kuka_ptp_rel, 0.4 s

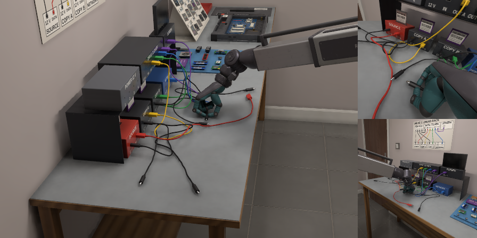R joints 15 71 190 42 -57 -44, 733 -46 -5, -15 34 -93, 95 30 -5, 0, tips 18 37 104, 19 57 102, 7 32 74, -8 28 68, -16 30 59. Torso joints 697. Base. Camera 179 1363 777, 38 -80 -46, -91 -41 -4

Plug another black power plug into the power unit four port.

PTP_REL {A1 -0.05, A2 0.52, A3 -2.1, A4 -0.23, A5 -0.35, A6 0.45}
SET_thumb({thumb_x 1.1, thumb_y 3.0, thumb_z -2.0})
SET_index({index_x 0.5, index_y -1.7, index_z -1.6})
SET_middle({middle_x 0.1, middle_y 1.3, middle_z -2.3})
SET_ring({ring_x 0.1, ring_y 0.3, ring_z -2.3})
SET_little({little_x -0.3, little_y 0.3, little_z -1.1})
